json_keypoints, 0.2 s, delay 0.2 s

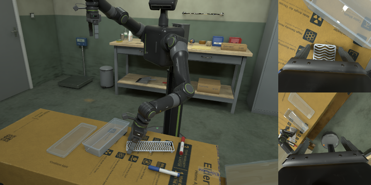R 594 108 1243, 0 0 -100, 0 -100 0, 110. L 554 538 760, 35 -16 -92, -43 -90 0, 98. Camera 891 1292 1388, -42 -82 -39, -90 44 2
{"right": {"points": [593.9, 108.0, 1362.6, 593.6, 172.8, 1242.4, 593.7, 42.8, 1242.7]}, "left": {"points": [512.6, 557.5, 871.3, 529.1, 485.1, 760.0, 579.3, 591.9, 760.6]}}

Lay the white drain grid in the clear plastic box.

{"right": {"points": [593.4, 107.9, 1362.8, 593.1, 172.6, 1242.6, 593.1, 42.6, 1242.9]}, "left": {"points": [512.3, 556.9, 863.8, 528.9, 484.6, 752.5, 579.1, 591.4, 753.2]}}
